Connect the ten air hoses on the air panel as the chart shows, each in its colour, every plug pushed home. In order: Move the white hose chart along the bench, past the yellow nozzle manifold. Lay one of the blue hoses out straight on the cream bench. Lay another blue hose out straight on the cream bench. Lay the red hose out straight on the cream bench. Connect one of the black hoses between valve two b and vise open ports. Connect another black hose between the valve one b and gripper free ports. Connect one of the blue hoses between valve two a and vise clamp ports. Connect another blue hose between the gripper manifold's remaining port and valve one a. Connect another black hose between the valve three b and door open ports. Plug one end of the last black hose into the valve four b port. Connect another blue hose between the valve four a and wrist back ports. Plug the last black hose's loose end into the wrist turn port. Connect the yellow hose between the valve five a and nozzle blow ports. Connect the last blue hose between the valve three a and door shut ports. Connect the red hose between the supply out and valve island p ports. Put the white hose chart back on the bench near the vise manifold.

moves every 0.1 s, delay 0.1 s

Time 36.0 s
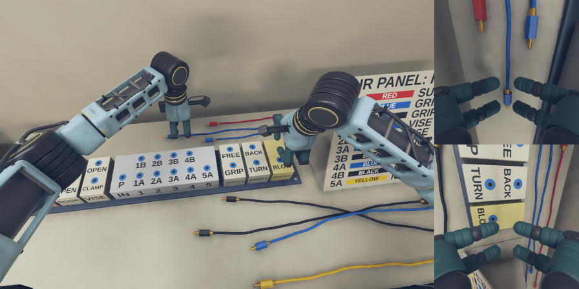C554 R540613330496596529489470595016t519484609i519516609m481516609r481484609e602586275 L471634360500600500511500401016t519516609i519484609m481484609r481516609e424582299 E500554

L501508498
L503517497
L503523497
L502523498
L500519498
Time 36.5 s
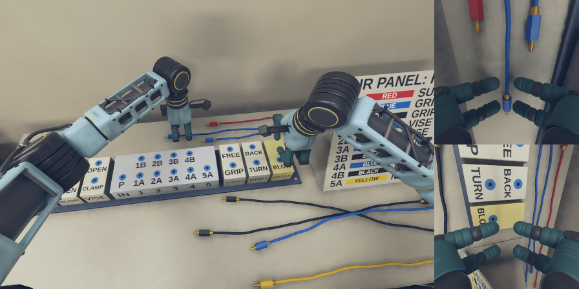C554 R540613330496596529489470595016t519484609i519516609m481516609r481484609e602586275 L471638359500600500512500401016t519516609i519484609m481484609r481516609e425584298 E500554

L500514499
L499508499
hold
hold
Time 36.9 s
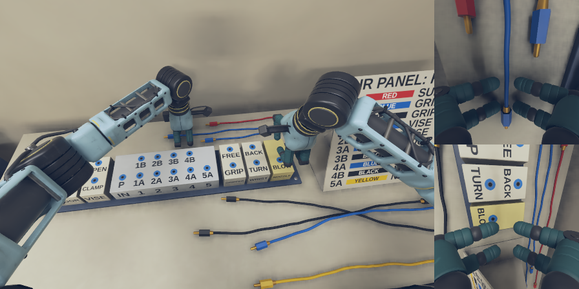C554 R540613330496596529489470595016t519484609i519516609m481516609r481484609e602586275 L471643359500600500511500401016t519516609i519484609m481484609r481516609e426585298 E500554

L499501499
hold
Lt500500501
Lt500495501i500505501m500505501r500495501
hold
Lt500495500i500505500m500505500r500495500
Lt500495500i500505500m500505500r500495500
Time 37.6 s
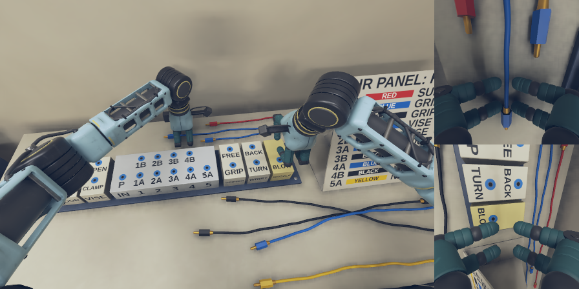C554 R540613331496596529489470595016t519484609i519516609m481516609r481484609e602587275 L471643359500600500511500401009t519512609i519487609m481487609r481513609e426585298 E500554

Lt500495500i500505500m500505500r500495500
Lt500495500i500505500m500499500r500501500
Lt500498500i500501500m500501500r500499500
Lt500493495i500511492m500511492r500489492
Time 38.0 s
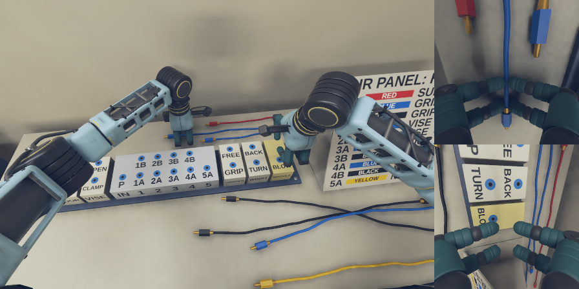C554 R540613331496595529489470595016t519484609i519516609m481516609r481484609e602587275 L471643360500600500511500401001t519508610i519491610m481489610r481511610e426585298 E500554

Lt500488488i500519482m500520482r500480482
Lt500484483i500523473m500524474r500476474
Lt500484484i500522475m500523475r500477475
Li500521477
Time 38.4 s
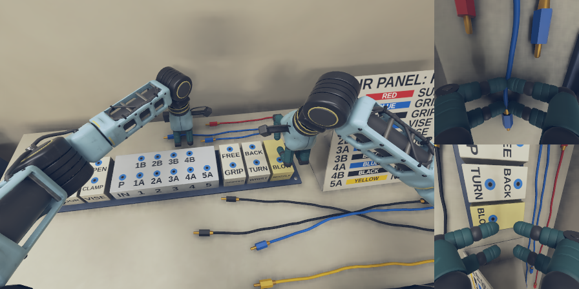C554 R540613331496596529489470595016t519484609i519516609m481516609r481484609e602587275 L471643359500600500511500401000t519507608i519493608m481492608r481508608e426585298 E500554

Lt500485486r500478476
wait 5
L499498499
L499493499
L500489499e498493503
L501486499t500487488i500519481m500520480r500480480
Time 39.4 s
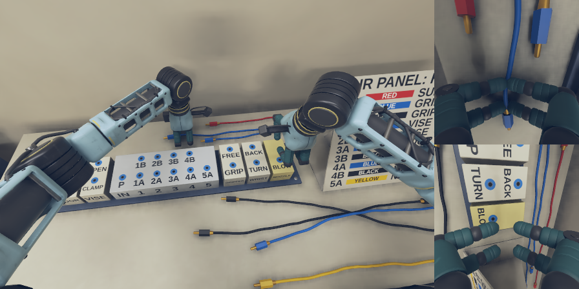C554 R540613331496596529489470595016t519484609i519516609m481516609r481484609e602586275 L471643359500600500511500401000t519507608i519493608m481491608r481508608e426585298 E500554

L502488499t500489491i500516486m500517485r500483485
Lt500492494i500513490m500514489r500486489
Lt500493495i500511492m500512491r500488491
Li500511491
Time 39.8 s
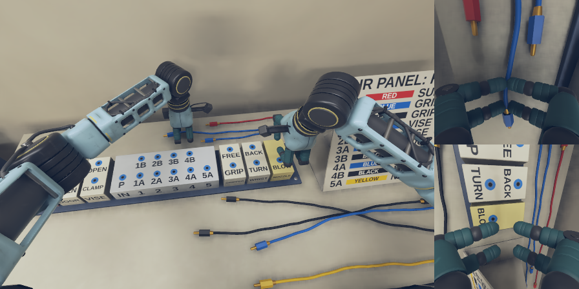C554 R540614330496596529489470595016t519484609i519516609m481516609r481484609e602587275 L472639359500600500512500401000t519507608i519493608m481491609r481509609e425583298 E500554

Lm500513490
hold
L496499498
Rt500502499i500497498m500497498r500503498 L482499497
Rt500500501i500499500m500500501r500501500 L464499495
R499499499499500500500t500502499i500496498m500497498r500504498 L449499493
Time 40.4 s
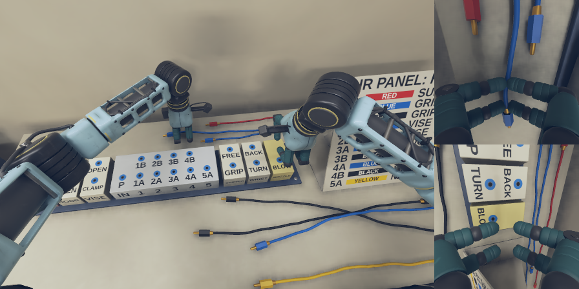C554 R540614330496596529489470595015t519484609i519516609m481516608r481484609e602586274 L471639359500600500511500401000t519507608i519493608m481491609r481509609e424584298 E500554

R497500501498500500500t500500501i500500501m500500501r500500501 L442499492
R493502508496500499500i500501501 L439499492t500492494i500513490m500514489r500486489
R487505517493500499500 L439499492t500490492i500515487m500516486r500484486
R479508529492500499500 L441499493
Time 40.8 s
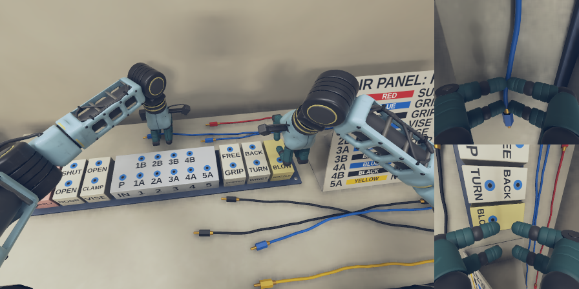C554 R540614331496596528489472595013t519485609i519514609m481515608r481486609e601587276 L454639357500600500511500401000t519507608i519493608m481491609r481509609e411584293 E500554

R471511539491500499500 L444499493t500493494i500511491m500513490r500487490
R466514544492500499500 L447499493
R465515547492500499500 L449499493
R465516547493500499500 L451499493e477491486
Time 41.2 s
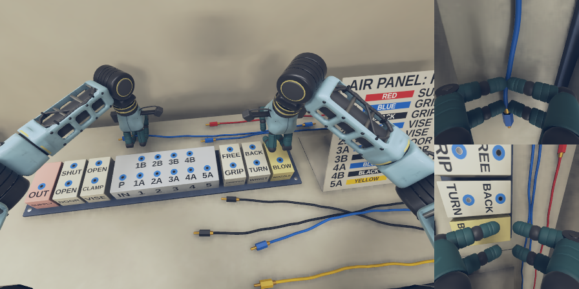C554 R532617342498599517489483598014t519484609i519515609m481515609r481486609e589587286 L435639355500600500511500401000t519507608i519493608m481491609r481509609e400583287 E500554

R466518547493500499500 L452499493
R468520544493500499500 L448499493
R471520539493500499500 L445499493
R479518527494500499500 L443498492
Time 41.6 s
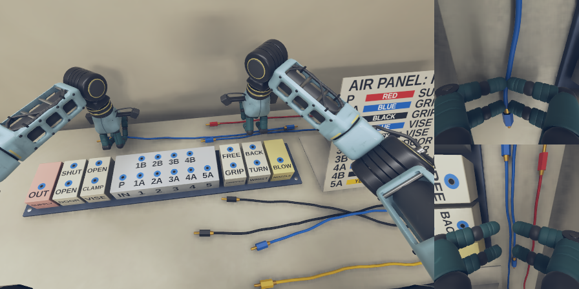C554 R521623358499600507489493599014t519484609i519515609m481515609r481485609e571583297 L419639354500600500511500401000t519507608i519493608m481491609r481509609e392581282 E500554

R488515515496500499500 L444498492
R496514506498500500500 L448498492
R500513502 L453498493
R501513500 L458498494
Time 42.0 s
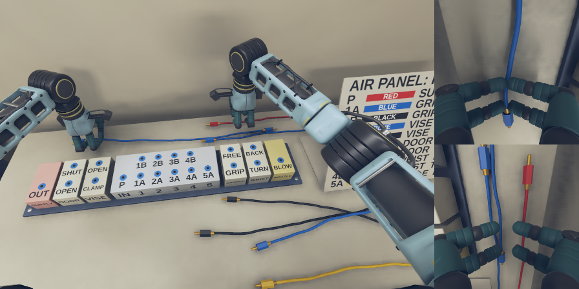C554 R516629365500600500489500599014t519484609i519515609m481515609r481485609e558579300 L401639352501600500511500401000t519507608i519493608m481491609r481509609e387578276 E500554

R501512499 L463499495
R501509499 L475499496
L487499497500500501500
L496498498
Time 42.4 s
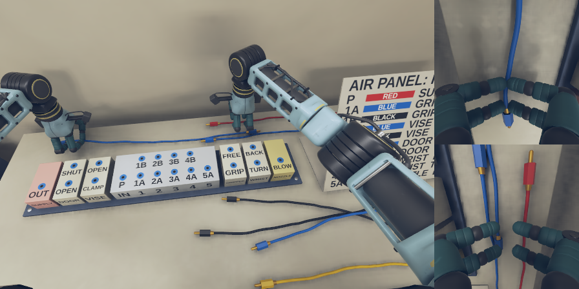C554 R516633365500600500489500599014t519484609i519515609m481515609r481485609e557580300 L389639350501600500511500401000t519507608i519493608m481491609r481509609e384576274 E500554

hold
hold
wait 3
R502499498 L502499499
hold
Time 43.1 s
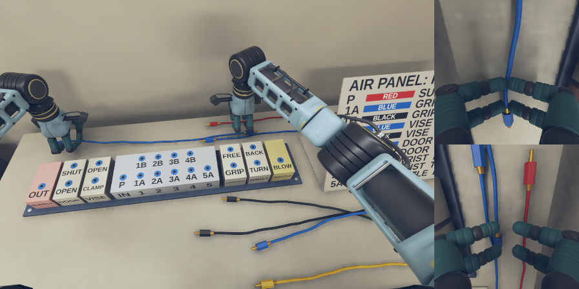C554 R516634365500600500489500599014t519484609i519515609m481515609r481485609e557580300 L387638350500600500511500401000t519507608i519493608m481491609r481509609e384576274 E500554

hold
hold
R499499493500500499500t500501500i500499500m500499500r500501500
R497499488500501499500r500501500
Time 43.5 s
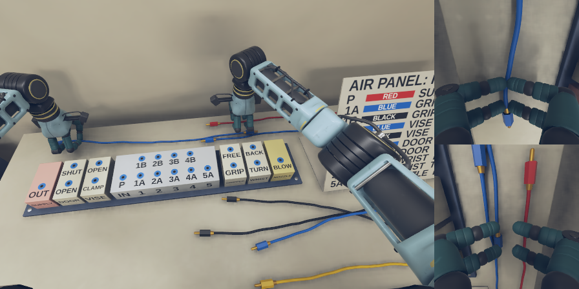C554 R516634365500600500489500599014t519484609i519515609m481515609r481485609e558580300 L388638350500600500511500401000t519507608i519493608m481491609r481509609e384576274 E500554

R497499487r500499500
Rr500499500
hold
hold
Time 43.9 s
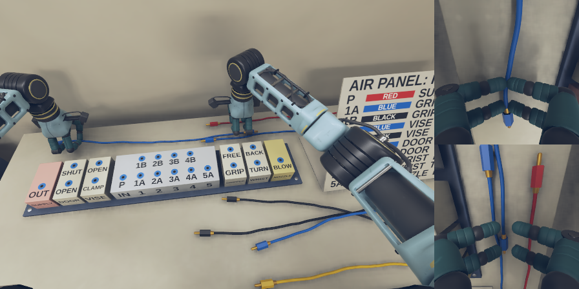C554 R515633362501600500489500599012t519485609i519514609m481514609r481485609e559582299 L388638350500600500511500401000t519507608i519493608m481491609r481509609e384576274 E500554

hold
R501508499
R501517499500500501500
R501523498
R501523499
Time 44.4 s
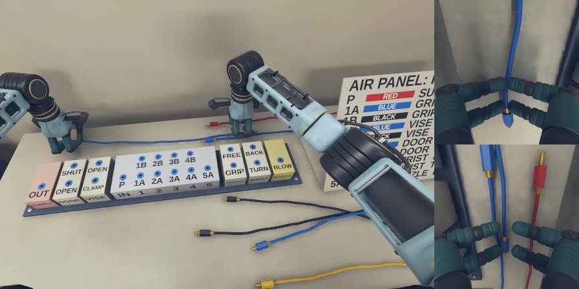C554 R515636362500600500489500599012t519485609i519514609m481514609r481485609e559583299 L388638350500600500511500401000t519507608i519493608m481491609r481509609e384576274 E500554

R502519499
R502515499
hold
hold
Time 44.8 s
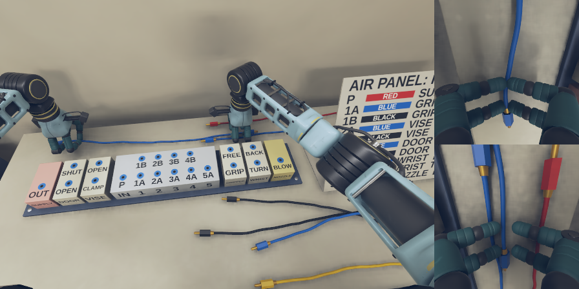C554 R515642362500600499489501599012t519485609i519514609m481514609r481485609e558585298 L388638350500600500511500401000t519507608i519493608m481491609r481509609e384576274 E500554

Rr500500501
hold
Rr500500502
hold
Rt500505500i500495500m500495500r500504501
hold
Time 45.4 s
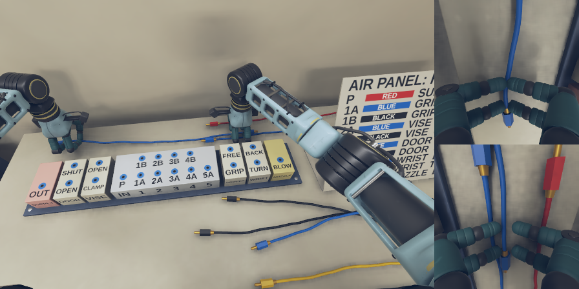C554 R515643362500600500489500599012t519486609i519514609m481514609r481486608e558585298 L388638351500600500511500401000t519507608i519493608m481491609r481509610e384576274 E500554

Rt500505500i500495500m500495500r500499501
Rt500505500i500495500m500495500
Rt500505500i500495500m500495500
Rt500505500i500495500m500501500
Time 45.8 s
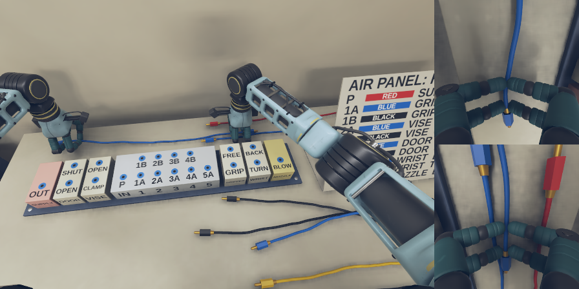C554 R515643362500600500489500599001t519491609i519509609m481509609r481487607e558585298 L388638351500600500511500401000t519507608i519493608m481491609r481509610e384576274 E500554

Rt500501499i500498499m500499500r500499502
Rt500508493i500488490m500489492r500510495
Rt500513487i500480480m500481482r500518486
Rt500517482i500476472m500478475r500522479
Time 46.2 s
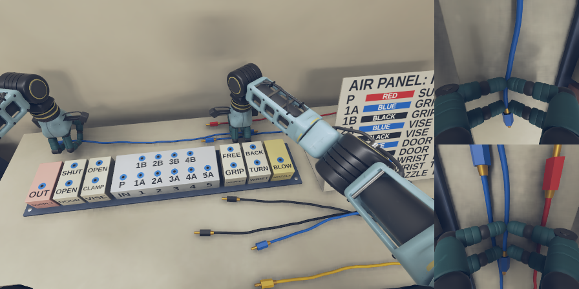C554 R515643362500600500489500599000t519492610i519508610m481506609r481487607e558585298 L388638351500600500511500401000t519507608i519493608m481491609r481509610e384576274 E500554

Rt500516484i500478476m500480478r500520482
Rt500514487i500481480m500483483r500517486
Rt500512489i500483483m500485486r500515489
Rt500511491i500485486m500487489r500513491
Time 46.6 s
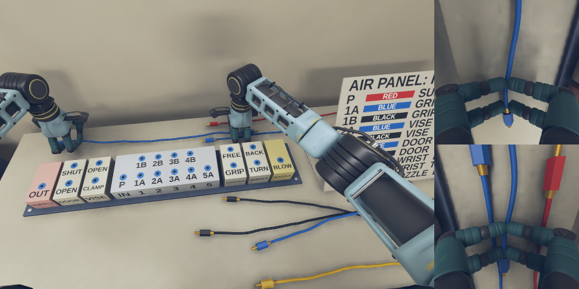C554 R515643362500600500489500599000t519493609i519507609m481504608r481489606e558585298 L388638350500600500511500401000t519507608i519493608m481491609r481509610e384576274 E500554

Rt500509493i500487489m500490491r500510494
Rt500507495i500490492m500492494r500507496
Rt500506496i500492494m500495496r500505498
Rt500504498i500495497m500498498r500502500
R501499498t500503498r500502500
R501494498i500495497m500497498
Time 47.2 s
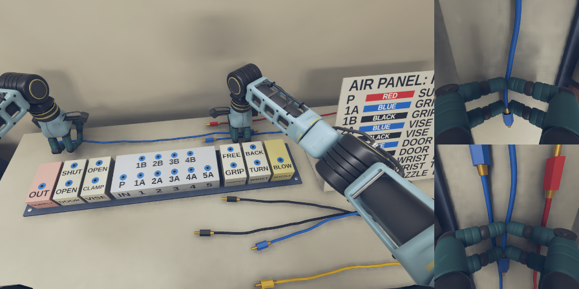C554 R515643362500600500489500599000t519493609i519507610m481505608r481488607e558585298 L388638350500600500511500401000t519507608i519493608m481491609r481509610e384576274 E500554

R501484499 L501493499
R500471499 L501483499
R500460499 L501471499
R500455498t500504497i500494496e505483508 L501461498
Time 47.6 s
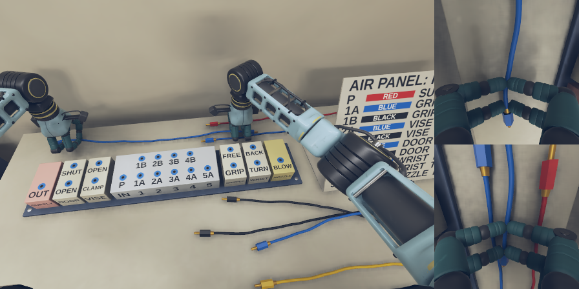C554 R515639362500600500489500599000t519493610i519507610m481504607r481489608e559584298 L388637350500600500511500401000t519507608i519493608m481491609r481509610e384576273 E500554

R500453498m500497498r500503498 L501456498
R500453499t500505497i500493495 L501453499t500492494i500513490m500514489r500486488
R500461499t500505496m500496497r500504497 L501461499t500490492i500515487m500516486r500484485
R501475499i500492494 L501475499t500489490i500517484m500518483r500482482
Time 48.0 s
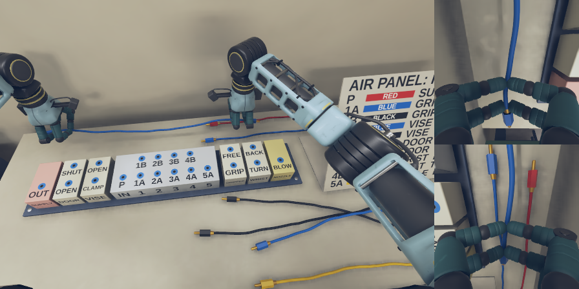C554 R515625362500600500489500599000t519493610i519507610m481503607r481490607e561579300 L387624350500600500511500401000t519507608i519493608m481491609r481509610e382572273 E500554

Rt500506496i500491494m500496498r500504498 Lt500487489i500519482m500520481r500480480
R501496499i500491493m500496497 L501496499t500490491i500516486m500517485r500483484
Rt500507495i500490493r500505497 Lt500492494i500512490m500513490r500486489
Ri500490492m500495497 Li500511491m500512490r500487489
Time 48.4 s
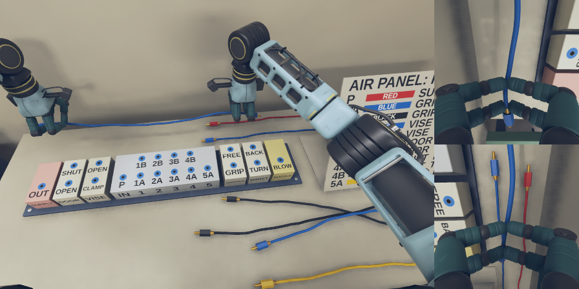C554 R515618362500600500489500599000t519493610i519507610m481502606r481490607e561577301 L388618350500600500511500401000t519507608i519493608m481492609r481509609e382570274 E500554

R501501499i500489491m500495496r500506496
R501512501t500508494i500488491m500494496 Lr500487489
R501525505m500494495r500507495
R501536507i500487490m500493495
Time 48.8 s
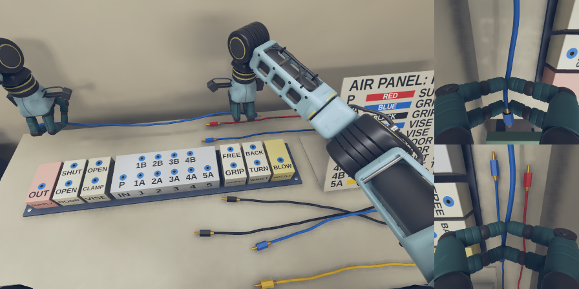C554 R515619362500600500489500599000t519493610i519507610m481502606r481491607e560577301 L388618350500600500511500401000t519507608i519493608m481491609r481509610e382570274 E500554

R501541509t500509493i500487489m500493494r500508494
R501543509i500486489m500492494
R501543508t500510492i500486488m500492493r500509493
R501535506i500485488
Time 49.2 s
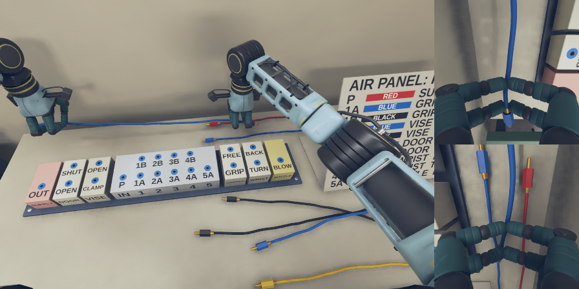C554 R515632365500600499490501599000t519493610i519507610m481502606r481491606e556579300 L388618350500600500511500401000t519507608i519493608m481491609r481509610e382570274 E500554

R502526503i500485487m500491492r500510492 Li500513490m500514489r500486488
R503516500t500511491 Lt500490492i500515487m500516486r500483485
Ri500484486m500490492r500511492 Lt500489490i500517484m500518483r500481482
Ri500484485m500490491r500511492 Lt500487489i500519482m500520481r500480480
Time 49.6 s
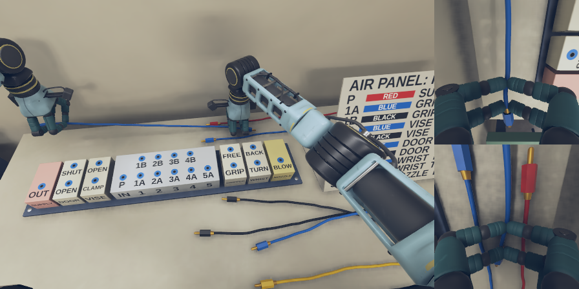C554 R514641367500600499489501599000t519493609i519507610m481502606r481491606e552580300 L388618350500600500511500401000t519507608i519493609m481491609r481509610e382570274 E500554

Rt500512490i500483485r500511492 Lt500486487i500520479m500521478r500478477
Ri500483484m500489490 Lt500485485i500522476m500522475r500477474
R504502499500500500500t500512489i500482483r500512491
Rt500511490i500484485m500490491r500511492
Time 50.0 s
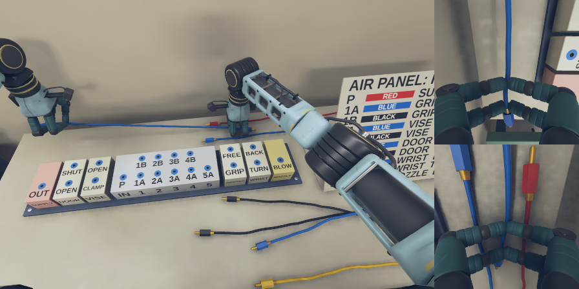C554 R514642367500600500489500599000t519493609i519507610m481501606r481492605e552580300 L388618350499600500511500401000t519507608i519493608m481492609r481509609e382570274 E500554

Rt500504494i500492491m500498496r500505497
R504501499t500495498i500504497m500510501r500496502
Rt500491500i500509499m500514503r500492504 Li500521476
Rt500490502i500510501
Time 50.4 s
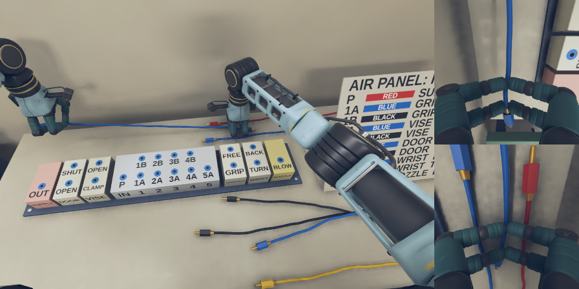C554 R514642367500600500489500599001t519491607i519508607m481506606r481491605e552580300 L388618350499600500511500401000t519507608i519493608m481492609r481509609e382570274 E500554

R503501499t500492502i500507502r500491505
Rt500495501i500503501r500492505
Rr500492506
Rr500492506
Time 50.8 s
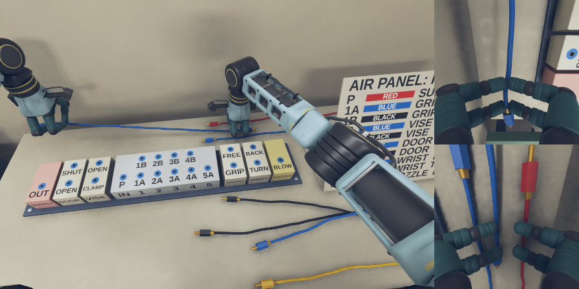C554 R514641367500600500489500599018t519481609i519516609m481516609r481487606e552580300 L388618350500600500511500401000t519507608i519493608m481492609r481509609e382570274 E500554

Rt500500501r500491506
R503501498r500491507
R503500498t500501500r500491507
R503496498t500502500r500491507
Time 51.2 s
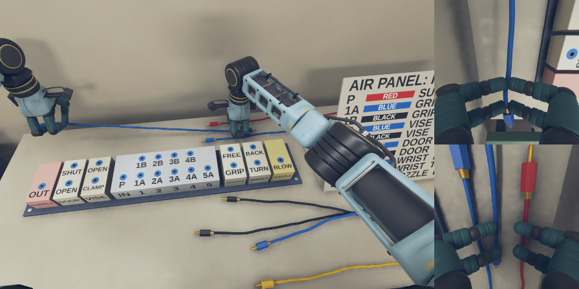C554 R514641367500600500489500599019t519481610i519516609m481516609r481486607e551580300 L388618350500600500511500401000t519507608i519493608m481492609r481509609e382570274 E500554

R503490498r500491507
R503484498t500502500
R502478498t500502499
R502479498t500503499r500496502
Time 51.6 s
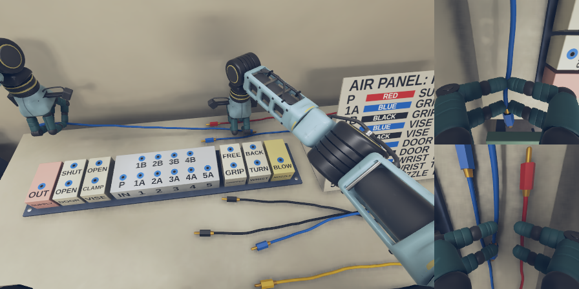C554 R515638367500600500489500599018t519482610i519516609m481516609r481480612e553579300 L388618350500600500511500401000t519507608i519493608m481492609r481509609e382570274 E500554

R501485498t500502499r500499500 Lt500485486i500520478m500521477r500478476
Rr500504497 Lt500488490i500518483m500519482r500480481
Rt500499500r500506496 Lt500490492i500515487m500516486r500484485
R501499499r500506496 Lt500492494i500511491m500512490r500487489
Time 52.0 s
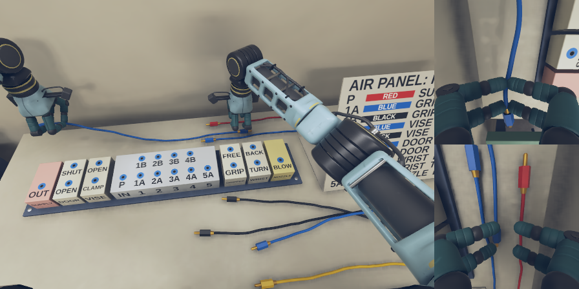C554 R515633367500600500489500599015t519485609i519516609m481516609r481479612e554579301 L388618350500600500511500401000t519507608i519493608m481492609r481509609e382570274 E500554

hold
R500499498 Lt500492494
R493499492500502500500t500502499i500497498m500497499r500503498
R486499485500503500500t500502500i500498500m500499501r500502500
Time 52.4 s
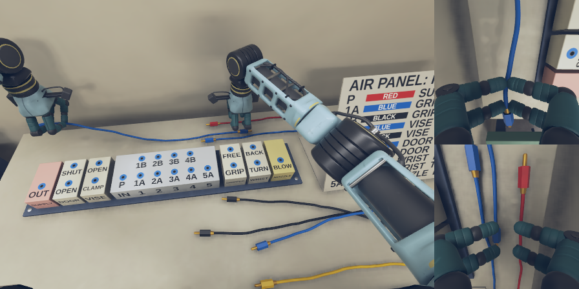C554 R515633367500600500489500599016t519484609i519516609m481516609r481484609e554578301 L388618350500600500511500401000t519507608i519493609m481491609r481509610e382570274 E500554

R486499485500503500500t500503498i500496498m500496498r500504498
R491499490t500500501i500500501m500500501r500500501
R497500495500501500500t500500501i500500501r500500501
Rr500499501
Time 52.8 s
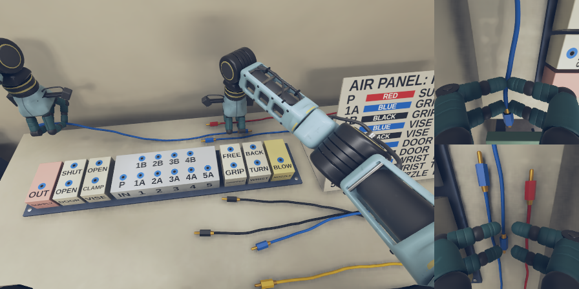C554 R510633363500600500492500600012t519486609i519514608m481513608r481486608e554580300 L388618350500600500511500401000t519507608i519493609m481491609r481509610e382570274 E500554

hold
hold
R501508498
R501516498
R501523498
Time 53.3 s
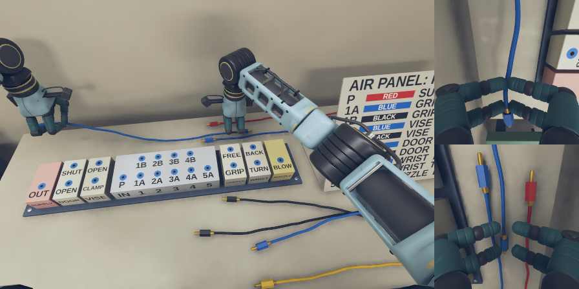C554 R510634363500600500492500600012t519486609i519514609m481514609r481486609e554581300 L388618350500600500511500401000t519507608i519493609m481491609r481509610e382570274 E500554

R501523498
R501519498
R501514498
R501508499
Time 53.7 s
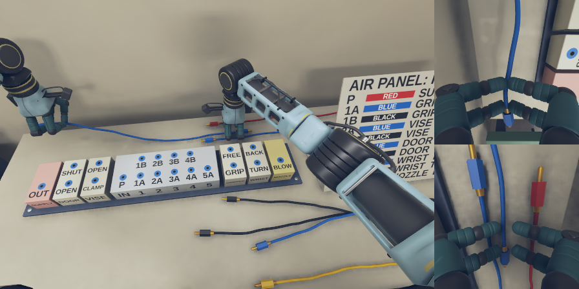C554 R510641363500600500492500600012t519486609i519514609m481514609r481486609e553583299 L388618350500600500511500401000t519507608i519493609m481491609r481509610e382570274 E500554

hold
hold
hold
hold
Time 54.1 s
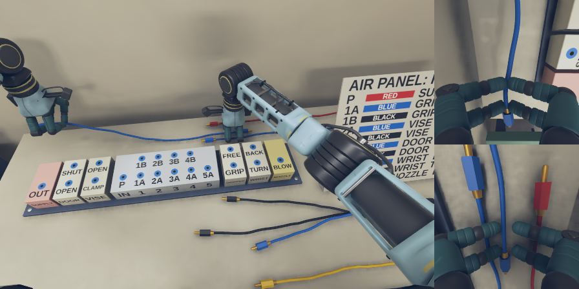C554 R510643363500600500492500600012t519486609i519514609m481514609r481486609e552583299 L388618350500600500511500401000t519507608i519493609m481491609r481509610e382570274 E500554

Rt500505500i500495500m500495500r500505500
hold
Rt500505500i500495500m500495500r500505500
Rt500505500i500495500m500495500r500505500
Rt500505500i500495500m500501500r500499500
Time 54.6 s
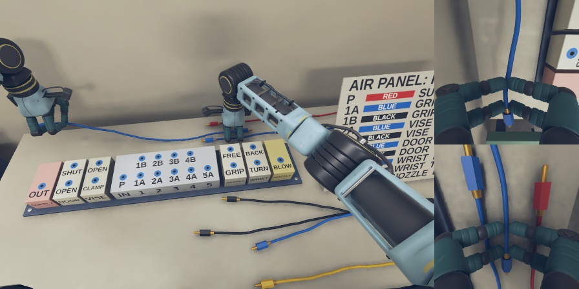C554 R510643363500600500492500600003t519490609i519510609m481510609r481489609e552583298 L388618350500600500511500401000t519507608i519493609m481491609r481509610e382570274 E500554

Rt500503500i500497500m500501500r500499500
Rt500507494i500489492m500489492r500511492
Rt500513487i500481481m500480482r500520482
Rt500516482i500477473m500476474r500524474
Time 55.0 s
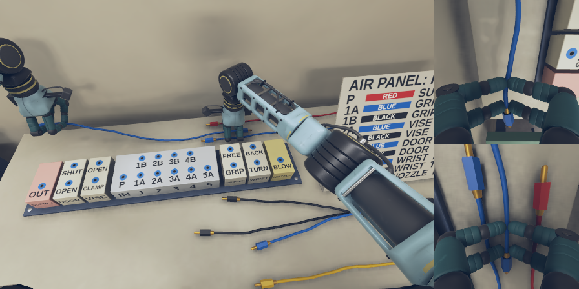C554 R510643363500600500492500600000t519492610i519509610m481510609r481490609e552583299 L388618350500600500511500401000t519507608i519493609m481491609r481509610e382570274 E500554

Rt500515485i500478477m500478477r500522477
hold
Rt500512490i500482483m500481482r500519482
Rt500510492i500485487m500484486r500516486
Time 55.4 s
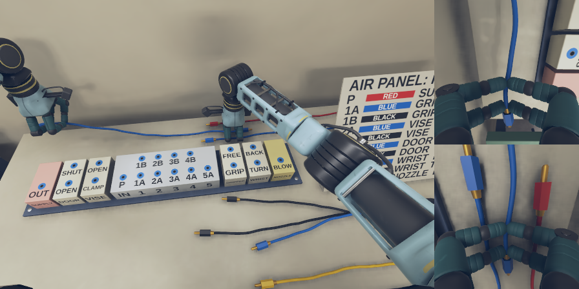C554 R510643363500600500492500600000t519493608i519507608m481508608r481492608e552583298 L388618350500600500511500401000t519507608i519493609m481491609r481509610e382570274 E500554

Rt500507494i500488491m500487490r500513490
Rt500507495m500488491r500512491
Rt500508494i500487490m500486489r500514489
Rt500510492i500485487m500484486r500516486
Rt500511490i500483484m500482483r500518483
R501497499t500513489i500481482m500480481r500520481
R501493498t500514487i500480479m500479478r500521478
R501483499t500512489i500482483m500481482r500519482 L501493499
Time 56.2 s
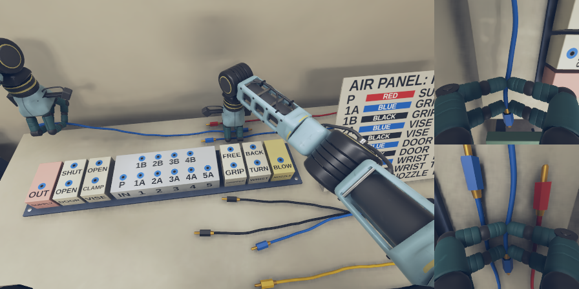C554 R510643363500600500492500600000t519493608i519507608m481508609r481491609e552583298 L388618350500600500511500401000t519507608i519493609m481491609r481509610e382570274 E500554

R500471498t500509492i500486488m500485487r500515487e507490505 L501483499e500492503
R500460499t500507494i500489491m500488490r500512490 L501471499
R500455498t500508494i500487490m500486489r500514489 L501461498
R501453499t500510492i500485487m500484486r500516486 L501456498
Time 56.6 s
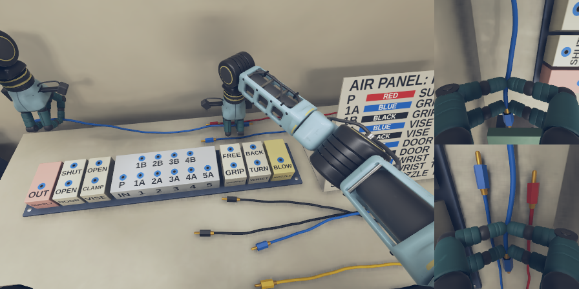C554 R510634363500600500492500600000t519493608i519507608m481509609r481491609e554581299 L388612350500600500511500401000t519507608i519493609m481491609r481509610e382568274 E500554

R500453498t500511490i500483484m500482483r500518483 L501454499
R500461499t500513489i500481482m500480481r500520481 L501461499t500491493i500514488m500515488r500485487
R500475498t500514487i500480479m500479478r500521478 L501475499t500489491i500516485m500517485r500482484
Rt500515485i500478476m500478475r500523475 Lt500488489i500518483m500519482r500481481
